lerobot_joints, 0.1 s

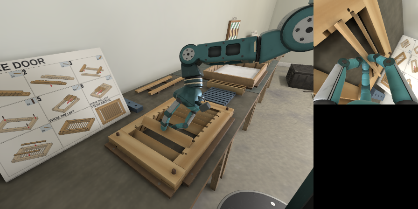R joints 18 17 63 23 -96 -23, 512 -13 48, 55 40 -74, 84 -23 50, 2, tips 0 -7 151, 12 7 153, -6 3 151. Torso joints 835. Base. Camera 475 393 357, 15 -86 -48, -99 -16 -2
{"j1.pos": 18.4, "j2.pos": 17.2, "j3.pos": 62.5, "j4.pos": 23.3, "j5.pos": -95.5, "j6.pos": -22.8, "grip.pos": 1, "thumb_x.pos": 0.0, "thumb_y.pos": -6.8, "thumb_z.pos": 150.7, "index_x.pos": 12.0, "index_y.pos": 6.9, "index_z.pos": 152.7, "middle_x.pos": -5.7, "middle_y.pos": 3.3, "middle_z.pos": 151.3, "t1.pos": 835.1, "forward.pos": 0.0, "left.pos": 0.0, "turn_left.pos": 0.0}

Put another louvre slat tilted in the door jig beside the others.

{"j1.pos": 19.5, "j2.pos": 18.1, "j3.pos": 57.4, "j4.pos": 26.5, "j5.pos": -91.7, "j6.pos": -26.7, "grip.pos": 1, "thumb_x.pos": 0.0, "thumb_y.pos": 4.6, "thumb_z.pos": 144.4, "index_x.pos": -8.1, "index_y.pos": -4.6, "index_z.pos": 140.0, "middle_x.pos": 11.2, "middle_y.pos": -6.1, "middle_z.pos": 139.2, "t1.pos": 835.1, "forward.pos": -0.2, "left.pos": 0.0, "turn_left.pos": 0.0}
